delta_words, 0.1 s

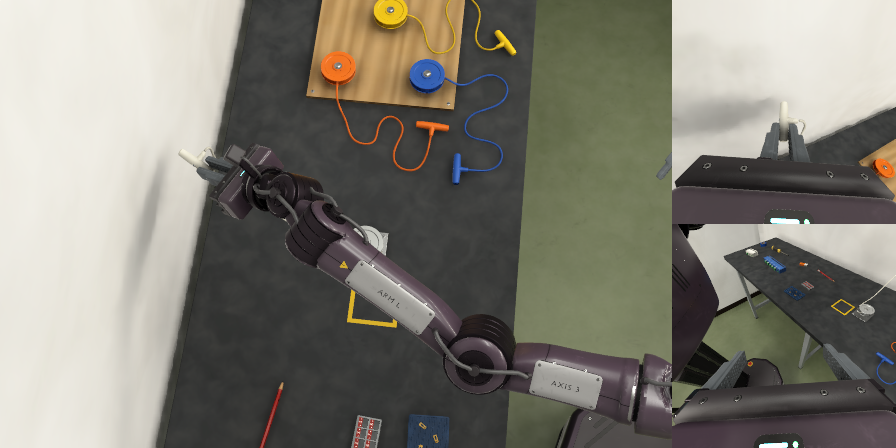R 499 1538 718, -54 63 -56, -73 -2 68, 110. L -273 1491 760, -71 50 50, 57 0 82, 12. Camera 1854, -4 91 40, 100 5 0

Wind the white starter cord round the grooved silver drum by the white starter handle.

R right 0 tipaway 0 L right 15 down 12 away 52 tipaway 3 cw 1 tipleft 4 close 12
